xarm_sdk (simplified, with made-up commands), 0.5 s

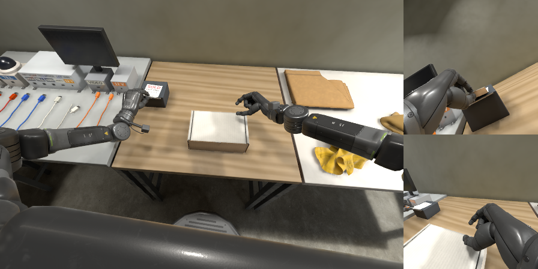R 551 -72 920, 7 74 -67, 96 12 24, 16, tips 15 25 124, 15 69 125, 6 43 74, -10 40 66, -21 39 60. L 580 329 899, 80 -12 -58, -59 -3 -81, 0, tips 16 -43 123, 16 -53 125, 7 -43 71, -10 -41 63, -21 -39 57. Base. Head 8 57. Camera 65 11 1449, 54 8 -84, 14 -99 0
right.set_servo_cartesian([551.2, -71.9, 919.7, 160.6, -44.7, 110.9])
right.set_gripper_position(145)
right.move_thumb(14.7, 24.8, 124.2)
right.move_index(15.2, 68.9, 125.3)
right.move_middle(6.1, 43.5, 74.2)
right.move_ring(-9.9, 40.1, 66.2)
right.move_little(-21.2, 38.9, 59.9)
left.set_servo_cartesian([580.2, 329.5, 898.8, -125.7, -5.7, -94.7])
left.set_gripper_position(0)
left.move_thumb(15.5, -43.3, 122.9)
left.move_index(16.5, -53.0, 124.8)
left.move_middle(6.6, -43.4, 71.5)
left.move_ring(-9.5, -40.5, 62.9)
left.move_little(-20.8, -39.2, 56.9)
base.move(0.0, 0.0, 0.0)
head.move(8.1, 56.9)

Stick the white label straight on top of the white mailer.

right.set_servo_cartesian([550.4, -72.0, 920.2, 160.5, -44.6, 111.0])
right.set_gripper_position(144)
right.move_thumb(14.9, 24.8, 124.4)
right.move_index(15.2, 68.4, 125.4)
right.move_middle(5.7, 43.4, 74.3)
right.move_ring(-9.8, 40.5, 66.1)
right.move_little(-20.9, 39.3, 59.7)
left.set_servo_cartesian([558.1, 271.5, 941.2, -121.7, -6.2, -93.7])
left.set_gripper_position(2)
left.move_thumb(17.3, -56.4, 117.8)
left.move_index(19.9, -36.0, 117.1)
left.move_middle(6.6, -43.4, 66.4)
left.move_ring(-10.5, -40.6, 58.0)
left.move_little(-20.7, -40.0, 53.0)
base.move(-0.1, 0.0, 0.0)
head.move(8.3, 56.8)
